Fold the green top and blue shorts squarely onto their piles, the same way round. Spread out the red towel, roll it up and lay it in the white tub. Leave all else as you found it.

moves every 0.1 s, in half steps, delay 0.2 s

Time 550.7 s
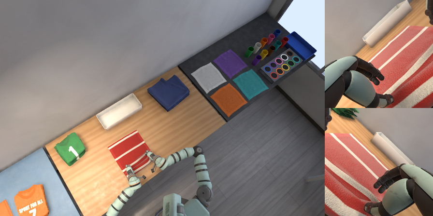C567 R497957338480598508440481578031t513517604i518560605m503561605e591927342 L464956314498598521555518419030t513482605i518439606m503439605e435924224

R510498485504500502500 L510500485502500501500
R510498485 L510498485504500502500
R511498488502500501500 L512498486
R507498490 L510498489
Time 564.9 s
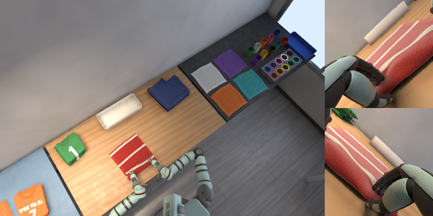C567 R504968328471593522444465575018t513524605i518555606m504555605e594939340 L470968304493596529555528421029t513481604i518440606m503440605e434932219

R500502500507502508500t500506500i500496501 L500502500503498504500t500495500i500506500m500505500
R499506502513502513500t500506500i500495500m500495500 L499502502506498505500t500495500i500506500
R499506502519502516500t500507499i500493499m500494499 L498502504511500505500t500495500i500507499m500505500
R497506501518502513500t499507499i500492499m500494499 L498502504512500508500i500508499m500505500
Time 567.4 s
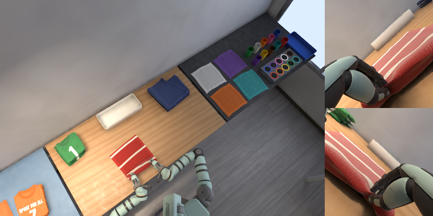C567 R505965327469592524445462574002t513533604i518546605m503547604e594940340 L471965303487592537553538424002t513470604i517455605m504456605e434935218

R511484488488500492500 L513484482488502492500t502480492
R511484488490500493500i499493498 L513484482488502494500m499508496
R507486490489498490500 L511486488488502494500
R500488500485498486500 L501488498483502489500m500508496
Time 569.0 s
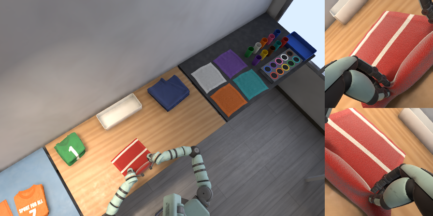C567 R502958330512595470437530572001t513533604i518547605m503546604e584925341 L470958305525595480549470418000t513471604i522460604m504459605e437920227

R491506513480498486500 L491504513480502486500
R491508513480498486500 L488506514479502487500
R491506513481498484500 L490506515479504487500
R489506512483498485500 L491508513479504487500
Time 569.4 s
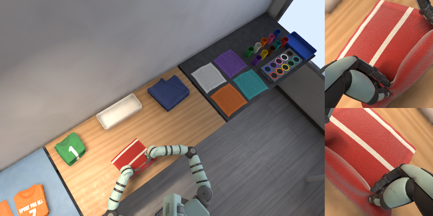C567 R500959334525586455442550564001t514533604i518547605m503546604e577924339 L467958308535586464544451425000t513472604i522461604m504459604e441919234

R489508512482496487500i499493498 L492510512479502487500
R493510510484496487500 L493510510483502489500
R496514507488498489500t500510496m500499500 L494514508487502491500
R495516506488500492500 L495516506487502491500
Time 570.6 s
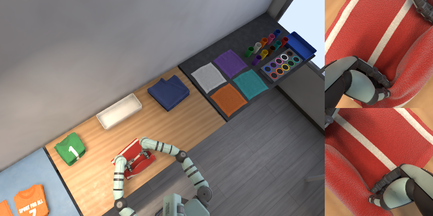C567 R496965339542566437452574546001t513533604i518546605m503546604e560925332 L464966314547566441530426440000t513472604i522461604m504459604e454922250

R503492499513502509500 L502492496512498508500
R502488501525504517500t500506498i499497499m500502501 L503488495523496516500t502482493i495505497m500502498
R500488500528504521500t500496500i500505500m500508502 L503486495529496519500t501495498i496494501m500492501
R499490502527504522500t500488500i500512500m500512501 L500488500530496520500t500507500i498484501m500484501
R498490504527504522500t500486500i500513499m500511500 L498490504529496519500t501511500i499483500
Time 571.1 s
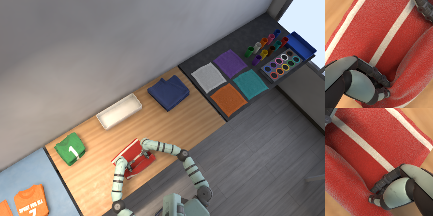C567 R495965339536574444448566554001t513533604i518546605m503546604e564925334 L463965314543574448535433434000t512471604i521460604m504459604e449922246

R498492504527504522500i500510500m500507500 L498492504529496519500t501513500i499484499m500487500
R499492502527504522500t500495500i500504500 L499492502529496517500t500506500i499492500m500494500
R499492502525504522500 L497492501529496517500i499498500
R499492502525504522500 L497492501529498519500
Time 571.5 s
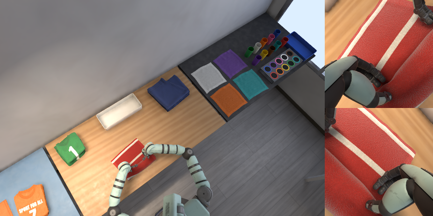C567 R494964341519591462440541568027t513520604i518559605m503559605e575927339 L463964315531591470547459422028t513481604i518440605m504441605e442922236

R500492500527504522500 L498492499529496519500
R503488499527504522500 L502488496529496519500
R504484496528504521500 L504484496529496519500
R505478494528502521500 L504478496529496519500
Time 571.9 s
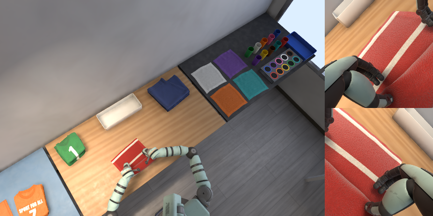C567 R493963342504598479437519575028t513519604i518560605m503559605e580929340 L461963316519598489552481417029t513482604i517440605m504440605e439924231

R505476494524502519500 L504476493527498518500
R507480490515502514500 L505480491519498512500
R508484488509502509500 L506484492511498505500
R511486488506502505500 L506486492507500504500
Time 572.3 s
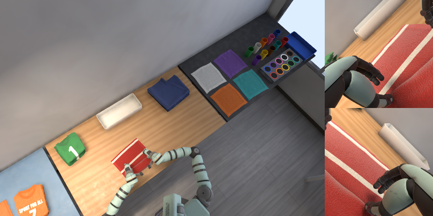C567 R493959342488599499438493578028t513519604i518560605m503559605e586930341 L461959316505599511555507417029t513482604i517440605m504440605e436925226

R511488488507500504500 L506486492507500504500
R511488488507500504500 L506486492506500505500
R510488485504500504500 L506488492504498504500
R510490485503500504500 L508492488505498503500
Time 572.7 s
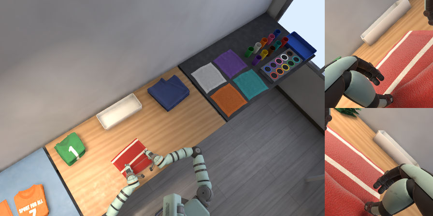C567 R495957340482598506439485578028t513519604i518560605m503559605e588929341 L462956315501598519555515418029t513482604i517440605m504440605e435924224

R512496486504502502500 L510496485504500502500
R510498485504502502500 L510498485501500503500
R510498485504500502500 L510500485504500502500
R512498486504500502500 L512498486504500502500
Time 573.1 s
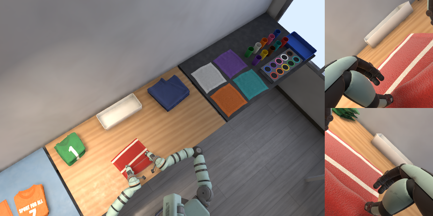C567 R497955337480598509440481578028t513519604i518560605m503559605e590929341 L464955313498597522556520419029t513482604i517440605m504440605e435924222

R512498486503500504500 L512498486504500502500
R510498485 L512498486
R510498485502500501500 L510498485501500503500
R507498490502500501500 L505498489501498503500
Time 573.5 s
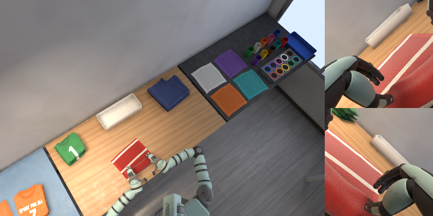C567 R499956335478597511441477577028t513519604i518560605m503559605e591930341 L466955310497597525555523420029t513482604i517440605m504440605e434925221

hold
hold
hold
R505504494507502504500t500504500i500496500m500496500 L505504494504500502500
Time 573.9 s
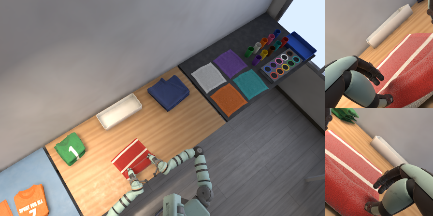C567 R500956333477597512441476577028t513519604i518560605m503559605e592930341 L467956308495597525556524420029t513482604i517440605m504440605e434925221

R508512488513502509500t500506499i500497499m500498499 L510512489506500505500
R510514485514502512500t500502500i500499500m500498500 L512514486508500506500
R510514485514502512500t500503500i500498500m500499500 L512514486509500505500
R509516487515502510500t501510498i499494499m500496499 L509514487507500504500
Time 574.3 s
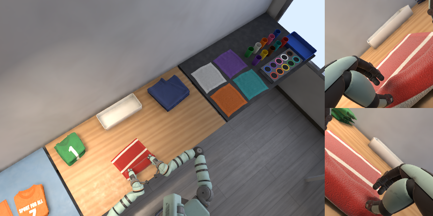C567 R501958332473594518443469576022t513523604i518557605m503557605e592932341 L468958307493596528555528421029t513482604i517440605m504440605e434926220

R509516487513502509500t500499500i500500501m501500500 L509516487506500505500
R507512490508502506500t500506498i500497499m500497499 L506514492
R503512495t499495501i500502501m500501501 L504512497
R501512498 L503510499
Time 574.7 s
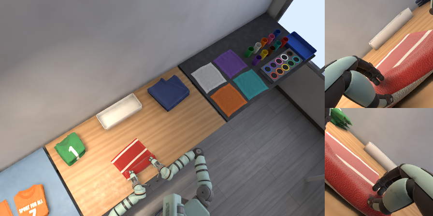C567 R503962329466590528447457573016t513527604i518555605m504555605e593938340 L470962305489594534554534423029t513482604i517440605m504440605e434930219

R501512498 L503510499
R501510498 L501512498
R501510498 L501512498
R503512499 L503510499
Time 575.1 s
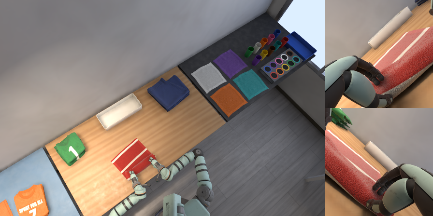C567 R503965329466590529447457573020t512523604i517556606m503556605e593940340 L470965305490594534554534423029t513482604i517440605m504440605e434932219

R503510499 L503510499
R501506498 L501506498
hold
Rm500498499 Li501500501m500499501
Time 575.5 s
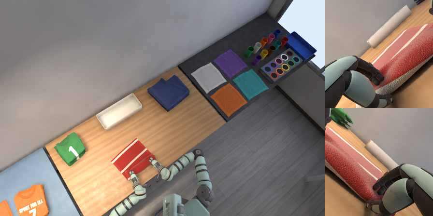C567 R503967329466590529447456573021t512523604i517556606m503556605e594942340 L470967305489594534554534423029t513482604i517440605m504440605e434934218

Ri501499499
R500500500502500501500t500503500i500495499m500496499 L500500500500498500500t500497500i500501500m500502500
R500502500508500506500t501505500i500494500m500495500 L500502500505498503500t500496500i500506500m500505500
R499504502514500512500i500495500 L499502502510498507500t500496500
R499502502511500510500t500504500i500494500m500495500 L499502502513496509500t500496500i500505500m500505500
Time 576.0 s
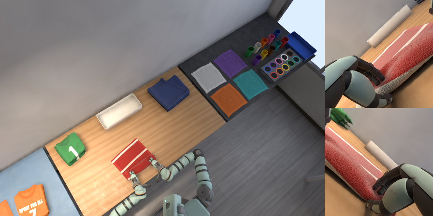C567 R503968329465589530448455572019t512524604i518555605m503555605e594943339 L470968305489593534554535424027t513480604i518441605m504441605e434935218

R498500504t500505500i500493499m500495500 L499502502515496510500i500507499m500505500
Ri500492500m500494500 L498502504515498510500t500497500i500507499m500505500
R498500504t499501499i500492499m500494499 L498502504515498510500t500497500i500506500m500505500e502512501
R499500502i500491499m500498499 L498500504t500497500i500505500m500505500
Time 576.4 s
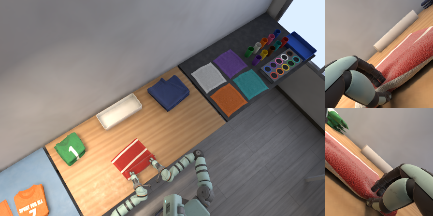C567 R502968330460585535450448569014t513526605i518551606m503552606e595945339 L469968306481588544553546429018t513477604i518447606m504446605e435939218

Rt500505499i499493498m500497499 L496498503t500496500i500506500m500505500
Rt500514497i499490496m500495498 L496498503500500500500t500495500i500508499m500506500
Rt501521494i498486494m500492497 L499500502t500499500i499508499m500506500
Rt502526490i499485492m501490496 Li499509498m500507499
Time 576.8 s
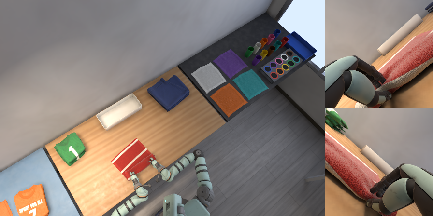C567 R502967330460584535450447569009t513526605i518544606m503551606e595945339 L469967306478585548552552432013t513476605i518451607m504450606e435940218

Ri499486493 Lt500493498i499506498m500503498
Lt501484496i499510496m500506497
Lt502476492i499515493m500508495
Lt502475491i498517493m500509496
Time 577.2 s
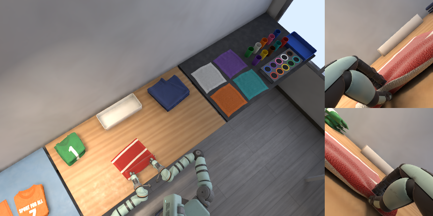C567 R502967330460585535450448569002t513531604i516544606m504547604e595945339 L469967307478585548552552432011t513477605i518454606m504452606e435940218

Li496516493
Li494513494
Li494514493
R498496499496500498500 L499500497496500498500t501476491
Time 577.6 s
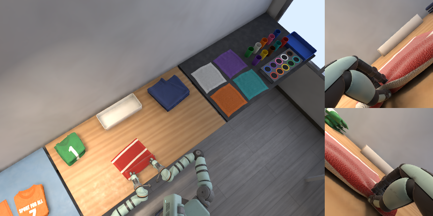C567 R502967330460585535450447569002t514531604i517544606m504547605e595945339 L469967307478585548552552432007t514474605i522456606m503453605e435940218

R501492498492500494500 L502494496494502495500i493513494m501508496
R502490496491500491500 L502492496490502493500
R503486495491500491500 L503488495488502494500i495515493m501509496
R505484489490498493500 L505486491489502495500i500517493
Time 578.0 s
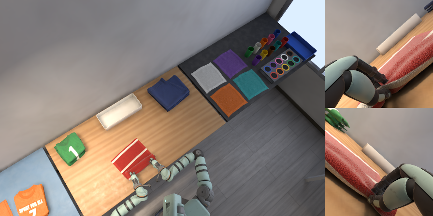C567 R502967330463587532449452571002t514531604i518544606m504546604e594944339 L469967306480587546552549430006t512473604i518456606m503453605e435939218

R510484485490498493500 L507488486490502493500
R513484484492500494500e498480504 L511488483490502493500
R513484484492500494500 L513488484491502495500t503476491
R511484483492498494500m500495498 L512488486491500495500
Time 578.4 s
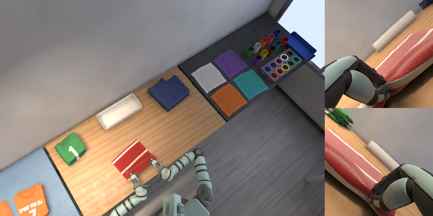C567 R504964328467591526446460574002t514531604i518544606m504546604e594941340 L470965304486591539553540426005t512473605i519457606m504454605e434935218

R511486483492498494500 L511488488492500494500i497516493
R513484484492498494500 L511488488492502494500m500508497
R513484484490500493500 L512488486491502495500t503475490
R511484483491500491500 L510486485491500495500m500508496
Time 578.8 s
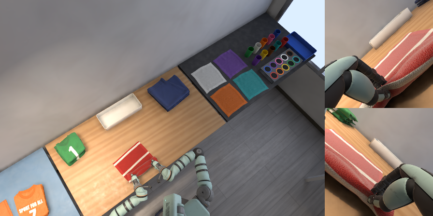C567 R506962324472594520443467575001t514531604i518544606m504545604e593937341 L472963301490594533554533423005t512474605i518458606m504455605e434932218

R511484483493498492500 L510488485490500493500t504474490i498516492m500508496
R506486492489498490500 L506488492487502491500
R497486505484498487500 L498488504481502488500
R491484513480498486500t501522491 L492486512479502487500
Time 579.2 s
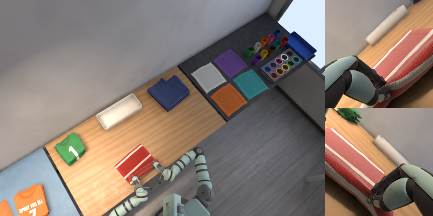C567 R509959321477596513441475577001t514531604i518544606m504545604e593933341 L474961298494596526555525420005t512474605i518458605m504456605e434929218

R488486514479498485500 L491486513480502486500
R488484514480498483500m500495498 L492488512479502485500
R488484514481498484500 L492488512478504486500
R487488516480498483500 L491488513478504486500
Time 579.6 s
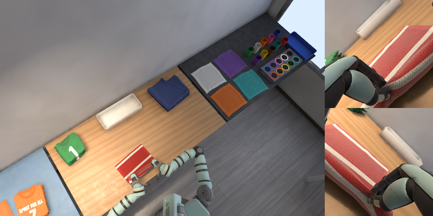C567 R507957324489599498438494578001t514531604i518544606m504545604e592929342 L473959300505599511556506417005t511474605i518458605m504456605e434924220

R489492517478496482500i498483493 L490492515477502484500i498515493
R488496519478496482500 L489496517475502483500
R486496520477498484500m500495497 L489496517474504485500
R486496520478498482500t501524490m500494497 L487496516476504486500
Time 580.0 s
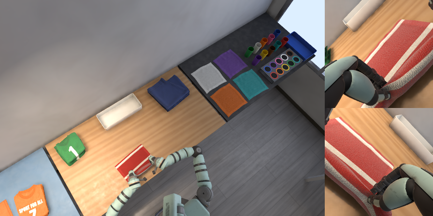C567 R504955328504598480437519575001t514530605i519543606m504544604e587925341 L471957304518598490552482417004t512475605i518459605m504457604e436921225

R487496518478496482500i496484492 L488496514477502484500
R487500516478496482500 L491498513477502484500t504472490m500507497
R487504516479498485500 L490502515479502485500
R489506517480498486500i496483492 L490506515479502487500i497514493
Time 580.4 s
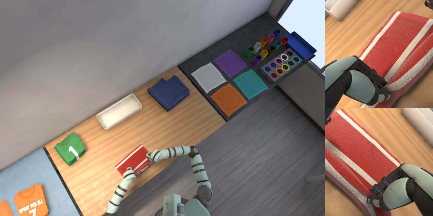C567 R501955331519591463439541568000t515530605i520543606m504544604e580923340 L468957307530591471547460421004t512475605i518460605m504457604e439919231

R489508517481498484500 L491506513479504487500t504471489i497515493m501507497
R487508516481498484500t501524490 L491506513478504486500m501508497
R487508516483496485500 L491508513478502486500
R491510513486498488500 L493506510483502489500
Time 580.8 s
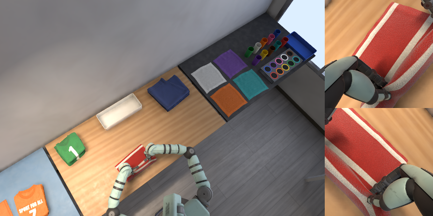C567 R499956335529582451444556561000t514531605i519543606m504544604e574922338 L466959309537583458541445427004t512475606i518461605m504458604e442919237

R496514507488498492500 L496506504488502492500i497514493
R497514505490498493500 L496508503492500494500
R496514504492500494500 L498508504492500494500
R496514504494500495500 L498510504492502494500
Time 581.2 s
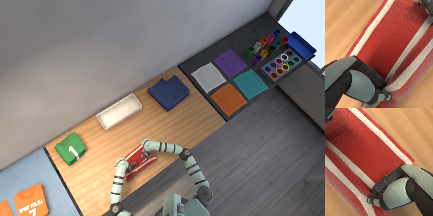C567 R497959337537573443448567553000t514531605i518543606m504544604e567922335 L465961311543574448534433434003t512476606i518461604m504459605e448919244

R496516507492498494500 L498510504492502494500
R497514505493498496500 L496510503492500494500
R497512505495500497500 L496510504495500497500
R499508502 L499508502
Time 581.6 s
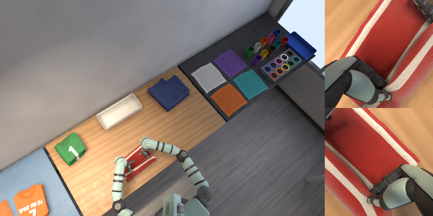C567 R496963339541567438451573548000t514531605i518543606m504544604e561924333 L464963313546568443530427438003t512476606i518461604m504459604e451921248

R501502498 L501502498498500499500
hold
hold
hold
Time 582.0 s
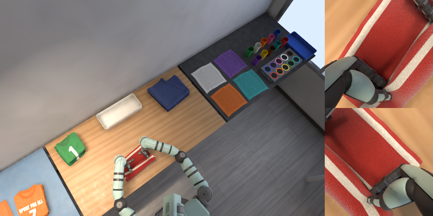C567 R495965340541566437452574546000t514531605i518543606m504544604e559925331 L464965313547566441529425440003t512476606i518461604m504459604e454922250

hold
hold
R504496497
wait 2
R504490497512500508500t501523490 L505490494513498509500i497513493
R503482499523502516500t500514494i499492496m499501499 L507484490525498517500t503479493i499504497m499499499
R503482499528504521500t499498499i499507500m499511501 L505484491528498521500t501495498i500489501m499488501
R500488500528504521500t499488500i499516500m499514501e537518516 L501488498530496520500t501506499i500480502m499486500
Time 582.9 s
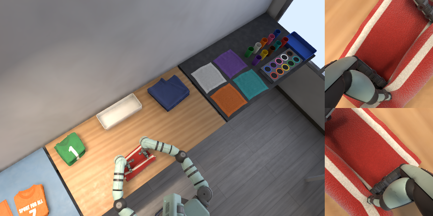C567 R495965340539569439450571549000t514531605i518543606m504544604e561925332 L464965314546569444532429437003t512476606i518461604m504459605e451921248

R498492504527504522500t499486500i499518500m500515501 L498490504529496517500t501509499i499481500m500485500
R497494505527504522500t499488500i499512499m500509500 L496492503529496519500t501510499i498485498m500488500
R498490504527504522500t500495500i500504499m500504500 L498492504529496519500t500504500i499495499m500494501
R500490500527504522500t500499500 L499492502529496519500t500501500i499500500m500498500
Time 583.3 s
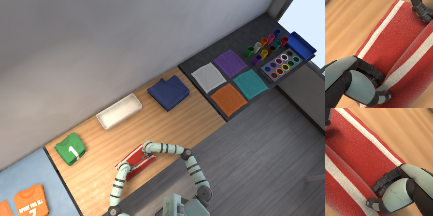C567 R494963341525586455442550564022t513523605i518557606m503557605e570927337 L464963314535586463543450425022t512478605i519443606m503445605e444922239

R500492500527504522500 L498492499529496517500i500502501m500501500
R502492501526502520500 L500492500529496517500
R503488499526502520500 L501488498529496519500
R502484496527504522500 L502484496529496519500
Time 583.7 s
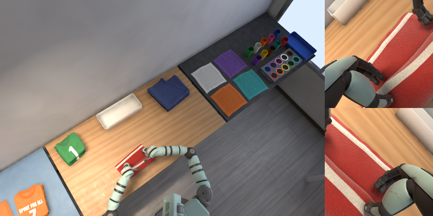C567 R493962343508596474437525574031t513518604i518561605m503561605e578929339 L462962315522596484551475418032t513483604i517438605m503439605e439923232

R504478496527504522500 L503480495529496519500
R505476494524502519500 L504476493527498518500
R506482492516502513500 L504480493519498512500
R508488488508502506500 L504488493509498505500
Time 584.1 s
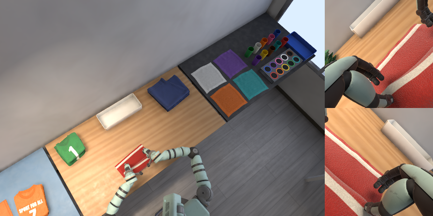C567 R493959343491599494437499578030t513518604i518561605m503561605e584931340 L462959316508599507555501417031t513482604i517439606m503439605e437924227

R511490488504500504500 L504490496505500503500
R511490488504500504500 L504490496503500504500
R509488487504500504500 L505490494503500504500
R509490487504500502500 L505488494505500503500
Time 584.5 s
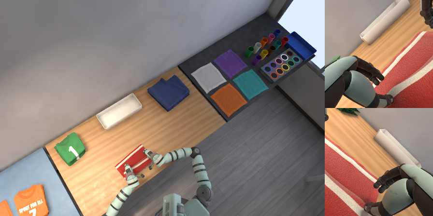C567 R494956341484599503438488578030t513518604i518561605m503561605e587932341 L462956315502599517555513418031t513482604i517439606m503440605e436924224

R509490487504502502500 L503490495505500503500
R509490487504502504500 L504490493505498503500
R511492488 L507492490504498502500
R512496486504500502500 L511496488503500504500
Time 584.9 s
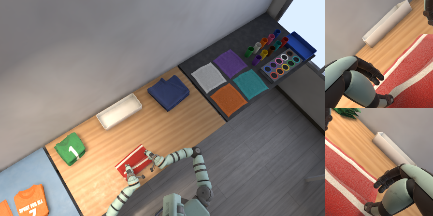C567 R496955339482598506439484578030t513518604i518561605m503561605e588931341 L463955314499598520555517418031t513482604i517439606m503440605e435924224

R512498486504500502500 L512498486503500504500
R510498485504500502500 L510498485504500502500
R510498485504500502500 L510500485504500502500
R510498485503500504500 L513500484504500502500
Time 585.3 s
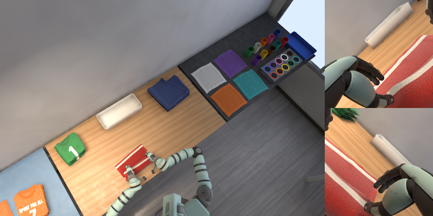C567 R498954336480597509440480577030t513518604i518561605m503561605e590931341 L465954312497597523555521419031t513482604i517439606m503440605e435924222

R512498486 L512498486504500502500
R512498486502500501500 L509498487
R507498490 L507498490
R503496495502500501500
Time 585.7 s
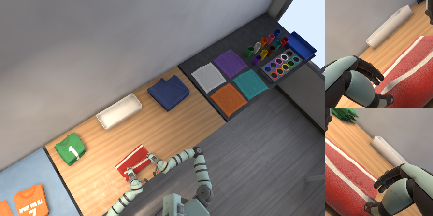C567 R500954334477597511440477577030t513518604i518561605m503561605e591932341 L467955309496597526555524420031t513482604i517439606m503440605e434925221

R501496498
hold
hold
hold
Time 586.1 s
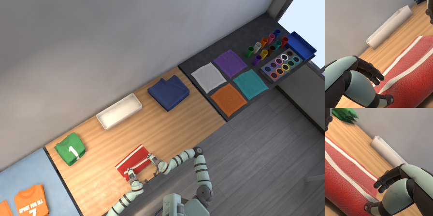C567 R501955333477597512440476577030t513518604i518561605m503561605e591932341 L467955308496597526555524420031t513482604i517439606m503440605e434924220

hold
R500496500
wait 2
L501496498502500501500
hold
R503502495504502502500t500501500i500499500m500499500 L503502495503498504500t500498500i500503500m500501500
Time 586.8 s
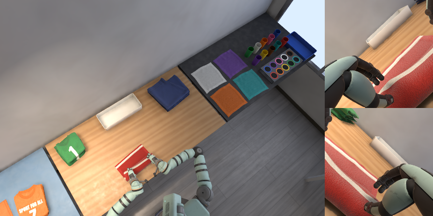C567 R501954333477597512440476577030t513518604i518561605m503561605e591932341 L467955308496597526555524420031t513482604i517439606m503440605e434924221

R505510491510502507500t500506499i500497500m500498500 L507510490506498505500t500493499i500506499m500502500
R505516489512502511500t500502500i500499500 L511516488510498507500t500499500i500501500m500501500
R507520490514502512500t500503500i500499500 L511518488512498508500
R507518490514502512500t501510498i500494499m500496499 L509518487512498508500
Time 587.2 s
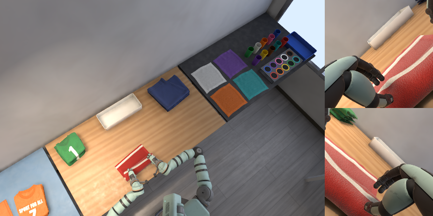C567 R501956332475595516442472576028t513519604i518560605m503560605e591933341 L468956307493596528555527421027t513480604i517442606m503440605e434926220

R505518489514502512500t500501500i500499500m500499500 L509518487511498510500
R505518491512502508500t500508498i500494499m500497499 L508516488508498506500
R504514496t499495501i500501501m500500501 L505512494504500502500
R501512498 L504510497
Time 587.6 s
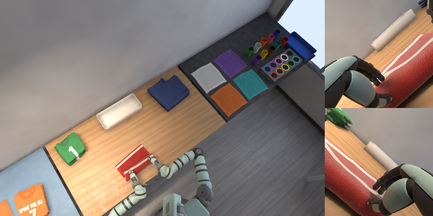C567 R502960331467591526446459573018t513526603i518556605m503557605e593940340 L469961305486592536554538425027t513481604i517441606m503441605e434931219

R501512498 L501512498
R501512498 L501512498
R501512498 L503510499
R501510498 L503510499
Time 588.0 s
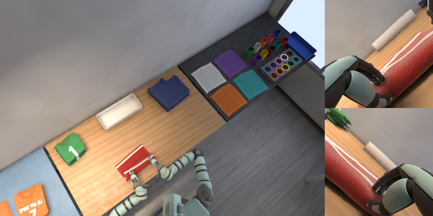C567 R502964330466590529447457573022t512522604i518556606m503557606e593943340 L470964305486591538554539425028t513481604i517441606m503441605e434934219

R501512498 L501512498
R501512498 L500510500
Li501500499
Rm500499499
